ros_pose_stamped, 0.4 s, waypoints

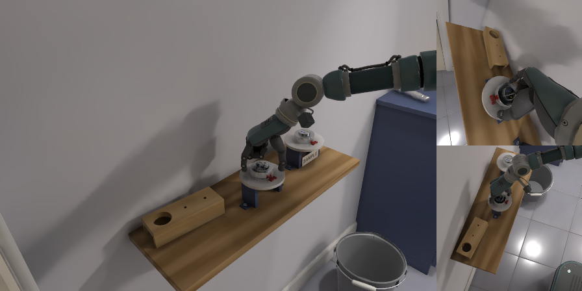R 657 -155 91, -1 1 -100, 69 72 0, 52, tips 15 1 124, 15 93 126, 6 44 74, -10 40 66, -21 39 60. Camera 153 362 573, 69 -52 -50, -63 -77 -7
pose: {position: {x: 0.6573, y: -0.1554, z: 0.0910}, orientation: {x: -0.374, y: -0.927, z: -0.003, w: 0.005}}
gripper: {position: 0.0524}
thumb: {thumb_x: 0.0146, thumb_y: 0.0010, thumb_z: 0.1241}
index: {index_x: 0.0149, index_y: 0.0931, index_z: 0.1255}
middle: {middle_x: 0.0061, middle_y: 0.0437, middle_z: 0.0739}
ring: {ring_x: -0.0096, ring_y: 0.0404, ring_z: 0.0660}
little: {little_x: -0.0210, little_y: 0.0388, little_z: 0.0595}

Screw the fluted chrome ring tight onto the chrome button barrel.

pose: {position: {x: 0.6592, y: -0.1898, z: 0.0927}, orientation: {x: -0.298, y: -0.954, z: -0.001, w: 0.005}}
thumb: {thumb_x: 0.0146, thumb_y: 0.0011, thumb_z: 0.1241}
index: {index_x: 0.0148, index_y: 0.0930, index_z: 0.1254}
middle: {middle_x: 0.0061, middle_y: 0.0436, middle_z: 0.0738}
little: {little_x: -0.0208, little_y: 0.0388, little_z: 0.0596}
